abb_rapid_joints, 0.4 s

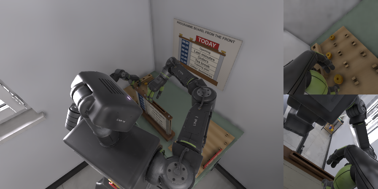R joints 92 0 -97 53 -33 99 76, 405 72 265, -25 13 -96, -90 34 28, 36, tips 15 21 124, 24 73 125, 7 72 126, -10 41 61, -21 39 56. L joints 47 45 -45 61 71 -50 -20, 608 373 54, 0 0 -100, -94 35 0, 37, tips 15 -21 124, 24 -73 126, 6 -73 126, -10 -40 66, -21 -39 59. Torso joints 428. Base. Camera -80 -245 939, 52 44 -73, 53 -84 -12
T_ROB_R: MoveAbsJ [91.9,-0.3,-96.6,52.8,-32.7,99.0,75.8], vmax, fine, tool0;
T_ROB_R: g_MoveTo 36.1;
T_ROB_R: Set_thumb [14.9,21.3,123.9];
T_ROB_R: Set_index [23.6,72.5,125.5];
T_ROB_R: Set_middle [6.8,72.4,125.6];
T_ROB_R: Set_ring [-9.9,40.7,61.1];
T_ROB_R: Set_little [-21.4,39.3,55.5];
T_ROB_L: MoveAbsJ [46.7,44.7,-44.6,61.1,70.6,-49.9,-19.8], vmax, fine, tool0;
T_ROB_L: g_MoveTo 37.0;
T_ROB_L: Set_thumb [14.7,-21.2,124.2];
T_ROB_L: Set_index [23.5,-73.2,125.7];
T_ROB_L: Set_middle [6.1,-73.2,125.6];
T_ROB_L: Set_ring [-9.6,-39.9,66.1];
T_ROB_L: Set_little [-21.5,-39.2,59.5];
Set_torso [427.8];
Set_base [0.0,0.0,0.0];

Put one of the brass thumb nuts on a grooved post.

T_ROB_R: MoveAbsJ [92.8,10.7,-96.5,61.9,-37.7,109.3,62.0], vmax, fine, tool0;
T_ROB_R: g_MoveTo 21.0;
T_ROB_R: Set_thumb [15.5,30.4,123.9];
T_ROB_R: Set_index [23.6,65.0,125.0];
T_ROB_R: Set_middle [6.3,64.6,125.1];
T_ROB_R: Set_ring [-9.9,40.4,66.2];
T_ROB_R: Set_little [-21.1,39.0,59.1];
T_ROB_L: MoveAbsJ [46.6,44.7,-44.6,61.1,70.4,-49.5,-19.8], vmax, fine, tool0;
T_ROB_L: g_MoveTo 37.1;
T_ROB_L: Set_thumb [14.8,-21.0,124.2];
T_ROB_L: Set_index [23.5,-73.3,125.6];
T_ROB_L: Set_middle [6.1,-73.3,125.6];
T_ROB_L: Set_ring [-9.7,-39.9,66.2];
T_ROB_L: Set_little [-21.0,-39.3,58.7];
